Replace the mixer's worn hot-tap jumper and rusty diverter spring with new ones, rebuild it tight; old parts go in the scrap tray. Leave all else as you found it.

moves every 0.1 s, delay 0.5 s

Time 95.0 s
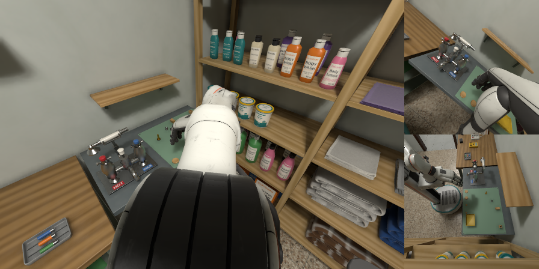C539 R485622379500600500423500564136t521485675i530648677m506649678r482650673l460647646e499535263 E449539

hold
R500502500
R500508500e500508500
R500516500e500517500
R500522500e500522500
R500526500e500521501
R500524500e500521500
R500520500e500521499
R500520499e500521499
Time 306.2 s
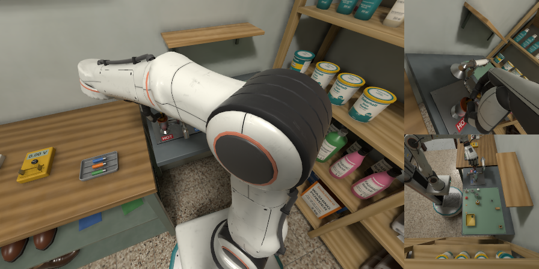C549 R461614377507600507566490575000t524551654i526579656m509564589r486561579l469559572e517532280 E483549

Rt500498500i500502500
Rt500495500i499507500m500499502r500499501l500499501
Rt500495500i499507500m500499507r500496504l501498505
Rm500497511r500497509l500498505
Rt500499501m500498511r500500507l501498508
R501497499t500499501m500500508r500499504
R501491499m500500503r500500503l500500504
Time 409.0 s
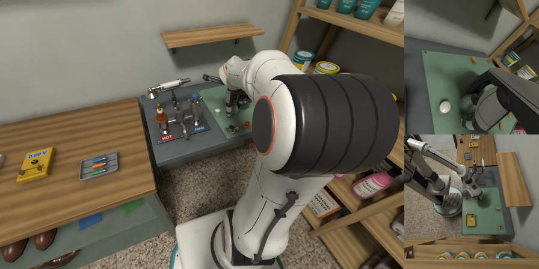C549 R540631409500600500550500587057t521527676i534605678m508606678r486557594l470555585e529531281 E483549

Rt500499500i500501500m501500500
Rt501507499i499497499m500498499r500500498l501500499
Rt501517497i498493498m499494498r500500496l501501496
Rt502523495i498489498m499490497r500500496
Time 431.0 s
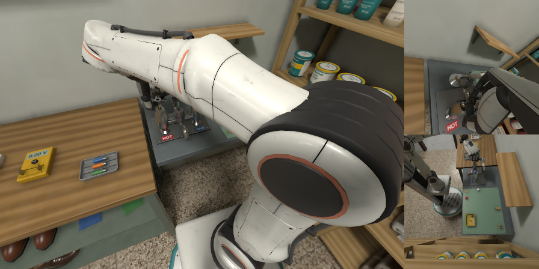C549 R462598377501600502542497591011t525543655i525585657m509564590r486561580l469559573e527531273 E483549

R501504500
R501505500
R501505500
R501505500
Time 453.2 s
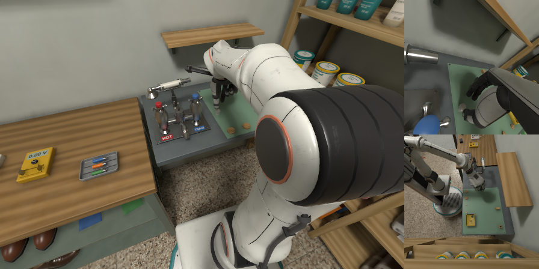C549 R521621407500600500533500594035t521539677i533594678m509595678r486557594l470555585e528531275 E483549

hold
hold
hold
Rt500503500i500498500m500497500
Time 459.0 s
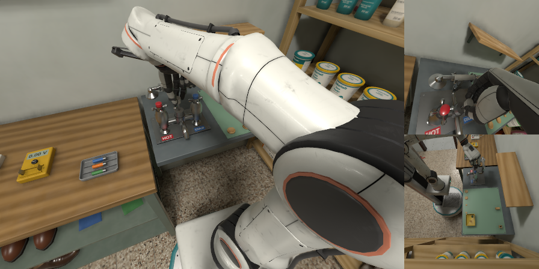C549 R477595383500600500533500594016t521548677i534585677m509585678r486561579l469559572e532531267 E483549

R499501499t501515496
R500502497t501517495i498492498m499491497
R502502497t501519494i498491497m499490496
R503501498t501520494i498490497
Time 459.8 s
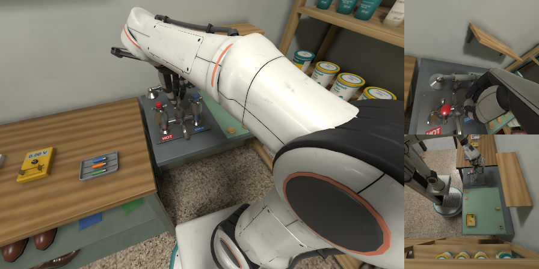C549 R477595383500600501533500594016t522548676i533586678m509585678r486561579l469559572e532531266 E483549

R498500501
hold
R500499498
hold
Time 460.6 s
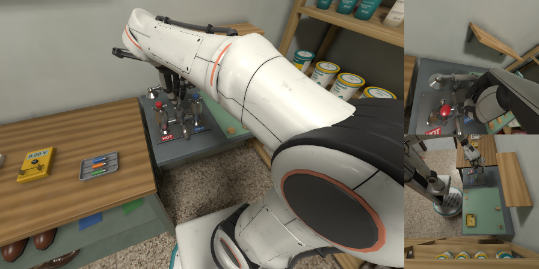C549 R477596383500600500533500594016t521548677i534586678m509585678r486561579l469559572e532531267 E483549

R501501499
R501502500
R501504500
R501505500
R501505499
R501504499
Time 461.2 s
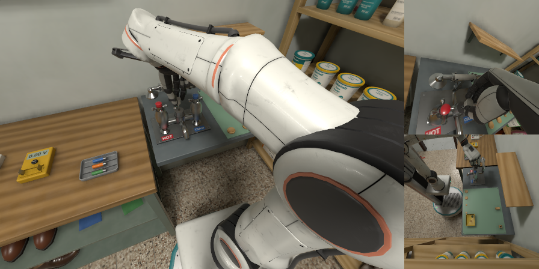C549 R477596383500600500533500594016t521548677i534586678m509585678r486561579l469559572e532531266 E483549

R501504500
R501500500t501518495i498491497m500491497
Rt502519494m499490496
hold
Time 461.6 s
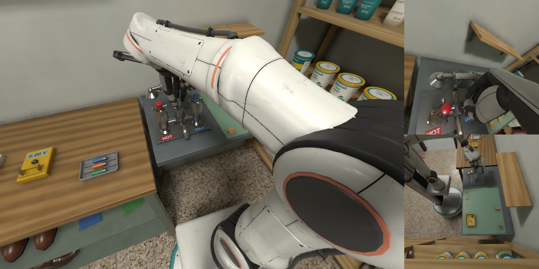C549 R478598383500600500533500594016t521548677i534585678m509585678r486561579l469559572e532531266 E483549

hold
hold
hold
Rt501517495m500491497
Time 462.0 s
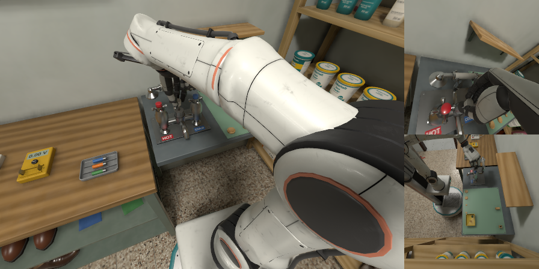C549 R478598383500600500533500594016t521548677i533585678m509585678r486561579l469559572e532531266 E483549

Rt501508498i499496499m500496499
Rt500499500i500501500m500501500
hold
R500500500t500499500i500502500m500502500
Rt500498500i500502500m500502500
Rt500496500i500504500m500504500
Rt500494500i500506500m500507500r500500504l501498505
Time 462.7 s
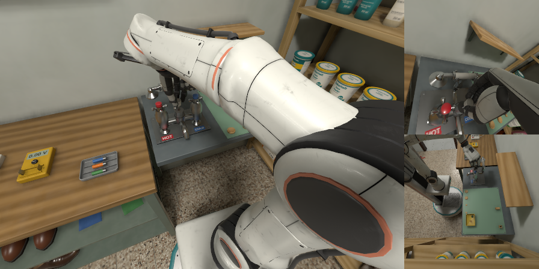C549 R478598383500600500533500594019t522546677i533586678m508586678r486561579l469559572e532531266 E483549

Ri500504500m500505500r500498505l500498504
Rt500498500r500497510l501497508
R501498499r500499506
R501492499r500500505l500500504
R501486499501500500500m501500500r500500503l501500503
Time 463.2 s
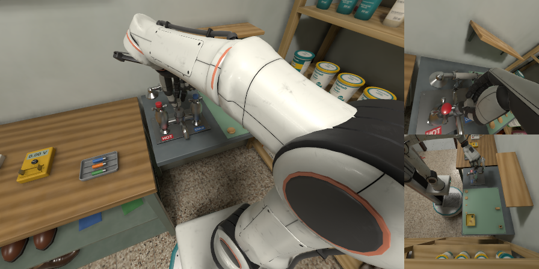C549 R477598383500600500533500594025t521543677i533590678m508589678r486561580l469559572e532531267 E483549

R500482498506500499500r500500503
R500482495512501498500r500499502l501500502
R501486493516502498500r500499502l500500502
R500491493516502498500
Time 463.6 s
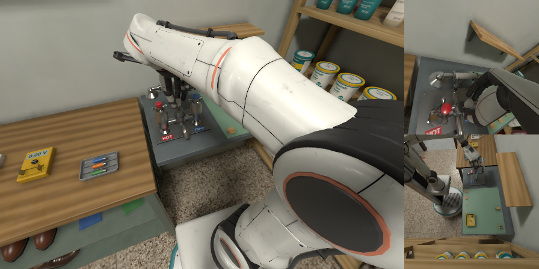C549 R478597383500600500533500594032t521540677i533593678m508593678r486558589l470555581e532531266 E483549

R500497494513501498500
R500501496510501499500
R500502498
R500501499501500500500
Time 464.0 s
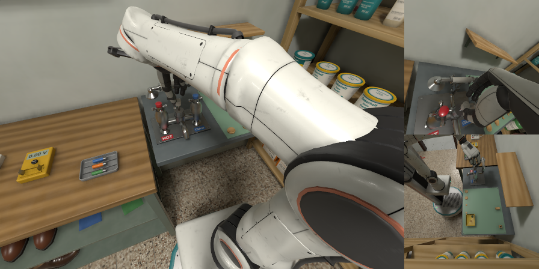C549 R478590382502599513535487593032t521540677i533593678m509593678r486558592l470556584e537531261 E483549

hold
R501499500500500500500
hold
R501500500i500501500
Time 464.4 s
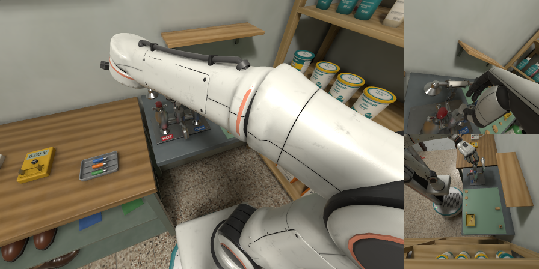C549 R478589381504595531536470588032t521540677i533593678m509593678r486557594l470555585e541532259 E483549

Rt521509500i502515502m500507502r500499502
Rt555533488i504555496m500540507r499500524l500499506
Rt569559467i504589476m499586495r494538568l495511542
Rt548577445i502586461m497601473r490612565l482560562
Rt503578438i500549469m497578460r491638520l468607533
Rt482550460i500517485r495604475l478599496
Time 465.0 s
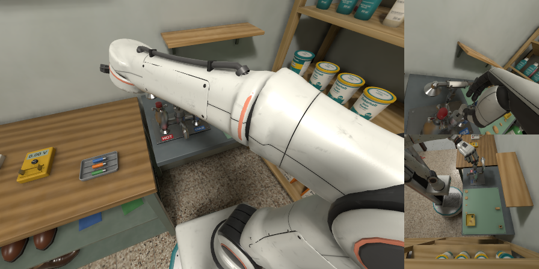C549 R477589381504595531536469588033t526541677i534597679m509595679r486557594l470555585e542532259 E483549

Rt487519485i500507493m499509492r500530484l493549481
Rt498498503i495490510m499487512r500503497l501516487
Rt499479514i487448535m498434533r502463521l502496503
Rt485460519i487401540m500373506r505404514l509446519
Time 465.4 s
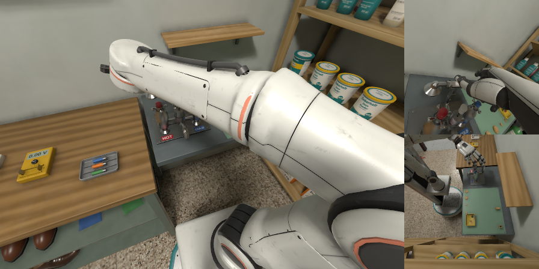C549 R477589381504595531536469588053t599626621i538696646m507704658r476661669l449614650e542532259 E483549

Rt468444512i494388520m503371450r509372465l521396494
Rt454439494i499428502m504422427r508407429l522403453
Rt465457490r505464439l506450442
Rt480477494i499493498m501499486r501495476l506489467
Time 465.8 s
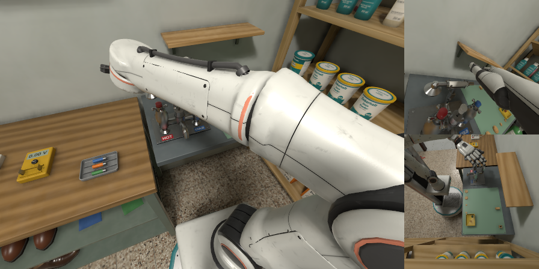C549 R477589381504595531536469588027t583639613i531684658m505691667r476686655l443667628e542532259 E483549

Rt493494497i500494498m500500496r500499491l505500492
R501500500t497497498i500494498r500500494l502500495
R501503500i501494498r500501496
R501506500500500499500i500497500
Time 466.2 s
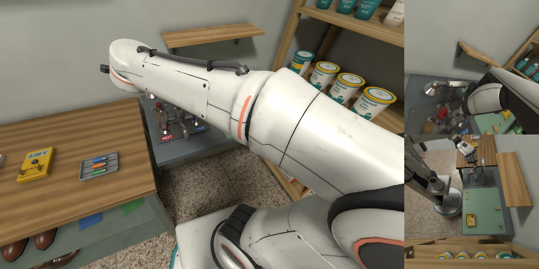C549 R478589381504595531536470588000t538570618i524577679m509562609r486557603l464554597e542532259 E483549

R501508500i501495499
R501508500
R501508500i500500501
R500508500
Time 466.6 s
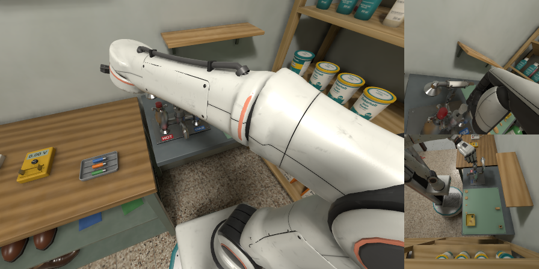C549 R478589381504595531536469588000t530563614i524569677m509562605r486557594l468555586e542532259 E483549

R500509500
R501509499i499502501
R501512499i499503501
R501516500i499503501
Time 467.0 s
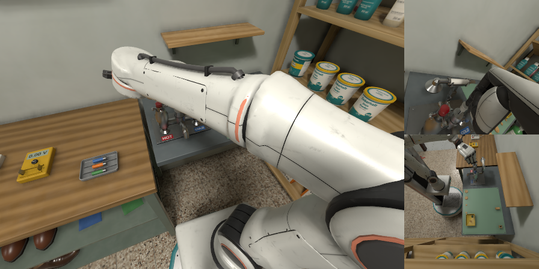C549 R478593381505595531536469588000t530562614i525566676m509562605r486557594l468555585e541532259 E483549

hold
hold
hold
R502507501
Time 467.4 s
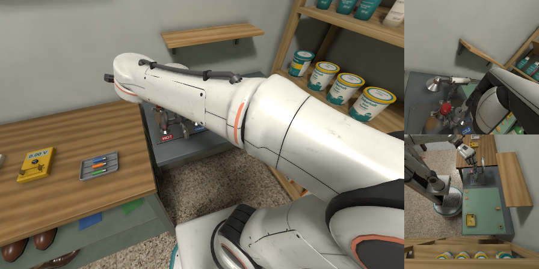C549 R477594382505594533536468588000t530562614i524568677m509562605r486557594l468555585e541532259 E483549

R500498500
R493490498
R484483494
R470484488i500499500
R460490485
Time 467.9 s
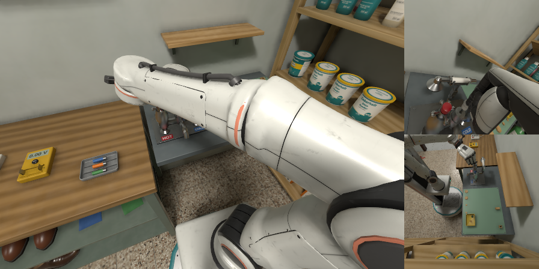C549 R477594382505594533535467588000t530562614i524569677m509562605r486557594l468555585e541532259 E483549

R467500488
R481507493
R493506497
hold
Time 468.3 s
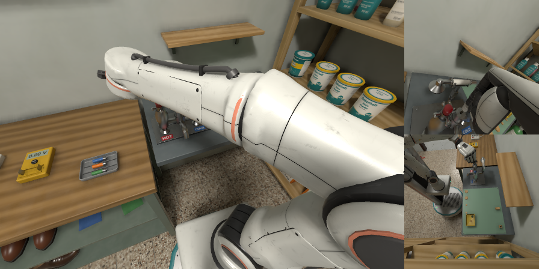C549 R472590379505595531536469588000t530562614i524569677m509562605r486557594l468555585e539532262 E483549

hold
hold
R501502499500500501500
R501504499
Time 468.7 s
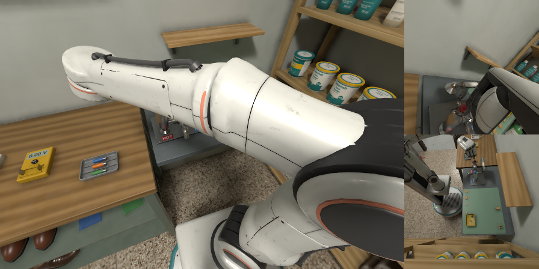C549 R460590375506595531536469588000t530562614i525566676m509562605r486557594l468555585e535531267 E483549

R501506500
R500507500
R500508500
R501509499
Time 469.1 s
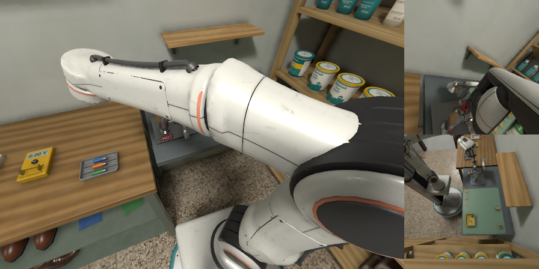C549 R460590375505595531536469588000t530562614i525566676m509562605r486557594l468555585e535531267 E483549

R501512500i500502501
R501515500
R501515500i500502501
hold
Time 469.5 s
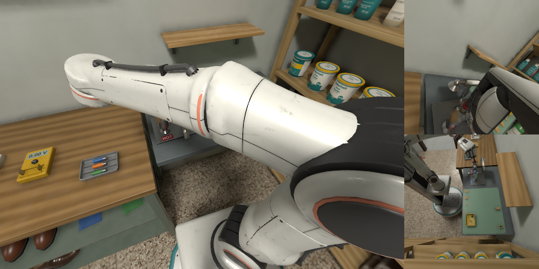C549 R460593375505595531536469588000t530562614i525566676m509562605r486557594l468555585e535531267 E483549

hold
R501515502
hold
hold
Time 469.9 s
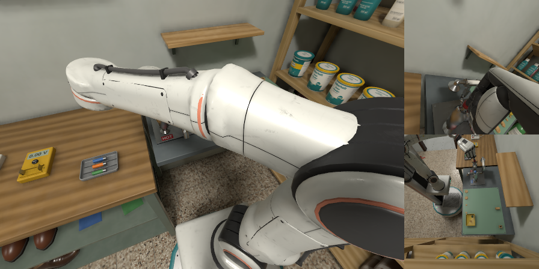C549 R459593375504594533536468588000t530562614i525568677m509562605r486557594l468555585e535531267 E483549

R501508502i499502501
R501501501
R503492500497500500500
R507482497497499500500i499500500
R514470491494498500500i500499500
R520466486490497501500
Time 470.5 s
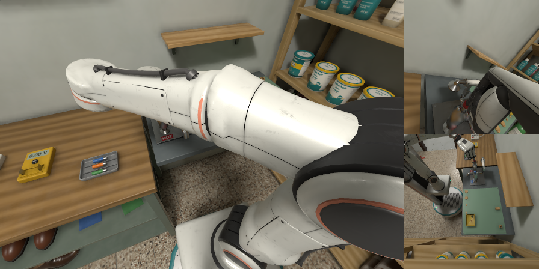C549 R460593375504594533536468588000t530562614i525568677m509562605r486557594l468555585e535531267 E483549

R524464483488496501500
R526465481488495501500
R526468480488495501500
R524473482488496501500
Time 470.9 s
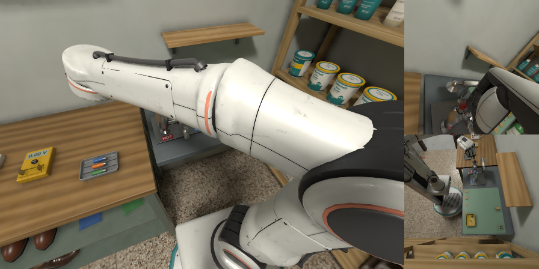C549 R463586372504596527535473590000t530562614i524569677m509562605r486557594l468555585e538531264 E483549

R517484487491497500500
R511494492494498500500
R505500497
R502501500
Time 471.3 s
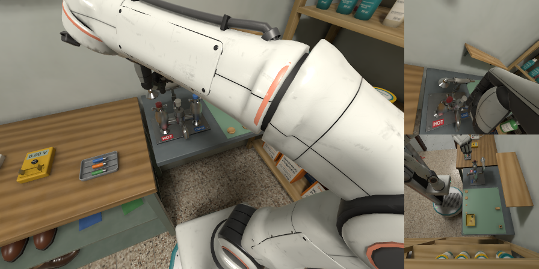C549 R473571363500600510528490595000t530562614i524568677m509562605r486557594l468555585e544533258 E483549

hold
hold
hold
hold
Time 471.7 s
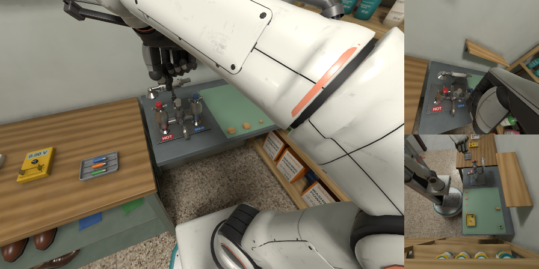C549 R478567358499600501525500597000t530562614i524568677m509562605r486557594l468555585e545534255 E483549

Rt500501511i499512503m500500506
Rt497489542i500538507m499507532
Rt494455560i503558504m498539562l501500500
Rt493429546i506556499m499575561
Rt496439519i508543494m501570536l502500500
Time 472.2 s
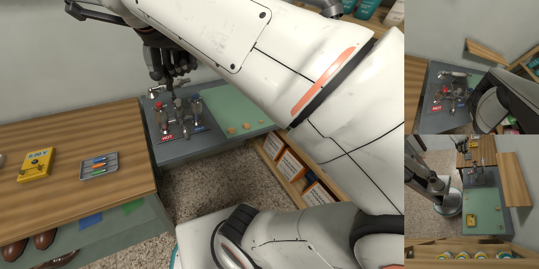C549 R478568358499600500525500597000t530562614i524568677m509562605r486557594l468555585e545533255 E483549

Rt498464500i507523495m503548509
Rt499486497m502520500
hold
hold
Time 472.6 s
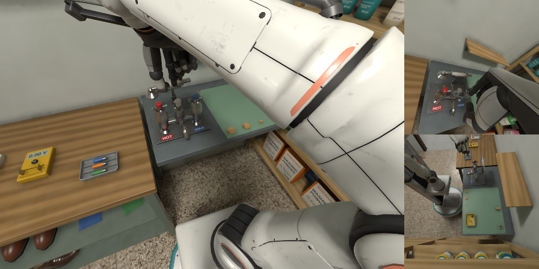C549 R478568358499600500525500597071t524521676i527626682m506600669r486557594l469555585e545533255 E483549

Rt500499500
hold
hold
hold
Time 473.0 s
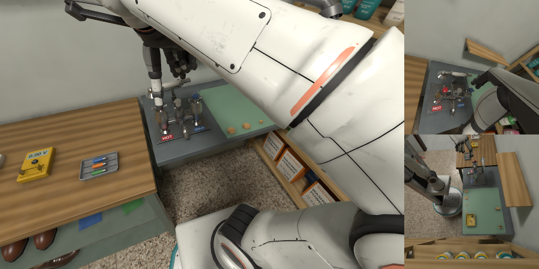C549 R478568358499600500525500597136t521485675i534649677m509648678r486557594l470555585e545533255 E483549

hold
hold
hold
hold
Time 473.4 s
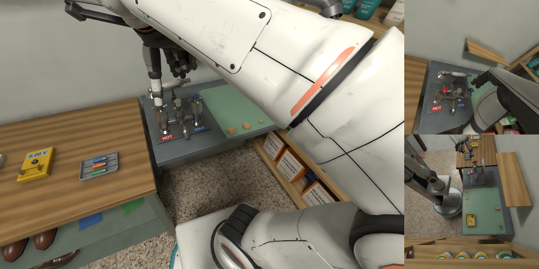C549 R478568358499600500525500597136t521484675i534649677m509649678r486557594l470555585e545533255 E483549

hold
hold
hold
hold
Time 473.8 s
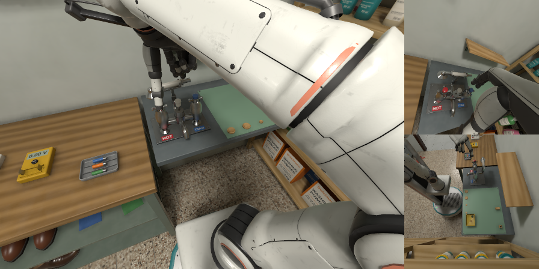C549 R478568358499600500525500597136t521484675i534649677m509649678r486557594l470555585e545533255 E483549

hold
hold
hold
hold
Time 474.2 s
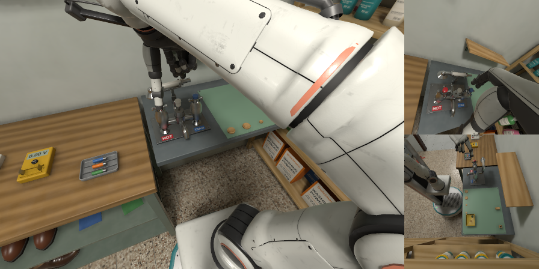C549 R478568358499600500525500597136t521484675i534649677m509649678r486557594l470555585e545533255 E483549

done
